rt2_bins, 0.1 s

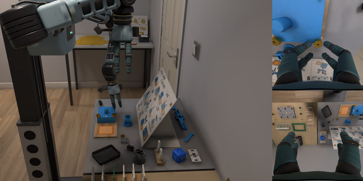R 343 -337 1291, 0 0 -100, 0 100 0, 112, tips 19 -66 131, 19 66 131, -19 66 131, -19 -66 131. L 318 148 867, 18 1 -98, -6 100 0, 28, tips 19 22 131, 19 -22 131, -19 -20 131, -19 20 131. Base. Camera 330 -1145 1572, 7 90 -43, 100 -7 2

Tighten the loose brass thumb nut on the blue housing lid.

0 128 128 128 128 128 128 0 128 128 128 128 128 128 128 128 128 128 128 128 128 128 128 128 128 128 194 128 128 128 128 128 128 128 128 128 128 128 128 128 128 128
